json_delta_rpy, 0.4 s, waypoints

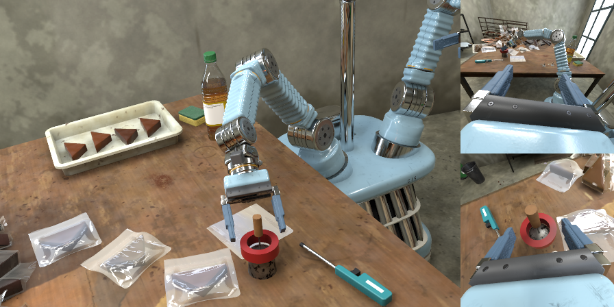R 550 -631 94, 79 -21 -58, -26 -97 0, 94. L 326 78 259, -13 -99 -9, -99 13 -9, 94. Camera 1322 -956 759, -81 30 -49, 40 91 -11

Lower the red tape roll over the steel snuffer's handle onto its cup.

{"right": {"position": {"x": -40.3, "y": 10.8, "z": 76.8}, "rotation": {"roll": 0.5, "pitch": 2.0, "yaw": -0.1}}, "left": {"position": {"x": 0.0, "y": 0.1, "z": 0.0}, "rotation": {"roll": 0.0, "pitch": -0.1, "yaw": 0.0}}}
